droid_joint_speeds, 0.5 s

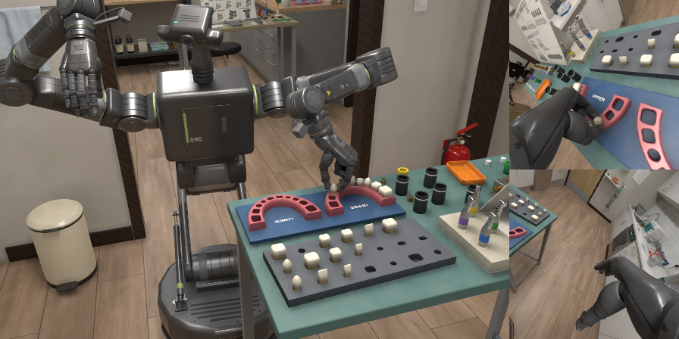R joints 154 58 -81 109 -75 107 -126, 378 -256 286, 0 0 -100, 100 0 0, 96, tips 15 -12 123, 21 106 124, 4 106 125, -13 107 122, -28 104 102. L joints 140 51 -116 116 85 -100 117, 477 287 51, -4 -9 -100, -49 -87 10, 6, tips 15 -30 124, 16 -57 125, 6 -45 63, -10 -43 56, -22 -41 51. Torso joints 156. Base. Camera 1396 -35 617, -87 12 -47, 15 99 -4

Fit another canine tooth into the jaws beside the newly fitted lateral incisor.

[0.00, 0.00, 0.00, 0.00, 0.00, 0.00, 0.00, 0.00, 0.000, 0.000, 0.000, 0.000, 0.000, 0.000, 0.000, 0.000, 0.000, 0.000, 0.000, 0.000, 0.000, 0.000, 0.000, 0.01, 0.00, 0.01, 0.00, 0.00, 0.00, -0.02, 0.90, -0.002, 0.026, 0.007, -0.003, -0.024, 0.006, 0.000, 0.000, 0.000, 0.000, 0.000, 0.000, 0.000, 0.000, 0.000, 0.000, 0.000, 0.000, 0.000]
